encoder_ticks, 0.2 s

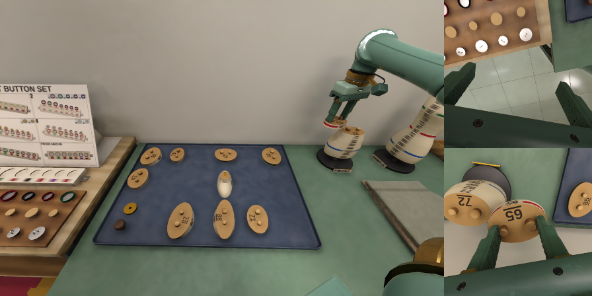R joints 121 73 -108 63 135 -118 36, 474 -606 217, 0 2 -100, 11 99 2, 49. L joints 101 58 -71 88 146 -143 34, 517 386 262, 0 0 -100, -78 -62 0, 110. Torso joints 280. Base. Camera 167 -33 523, 69 -29 -66, -39 -92 0
3430,2874,824,2769,3582,711,2459,49,3193,2713,1245,3046,3706,424,2431,110,280,0,0,2048

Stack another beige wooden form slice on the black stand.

3424,2879,833,2646,3560,706,2471,39,3194,2714,1244,3047,3707,424,2432,110,280,0,0,2048
